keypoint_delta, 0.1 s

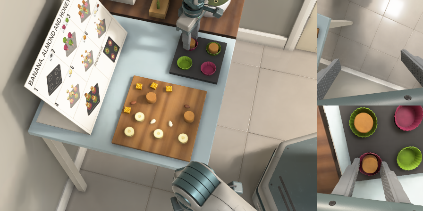R 86 1266 889, 0 100 -1, -53 -1 -85, 43. L 54 1047 228, 0 100 0, 27 0 -96, 128. Base. Camera 1307, -2 89 45, 100 2 0

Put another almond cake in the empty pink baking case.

R500480500 L500500500500500500500500500 B500500500
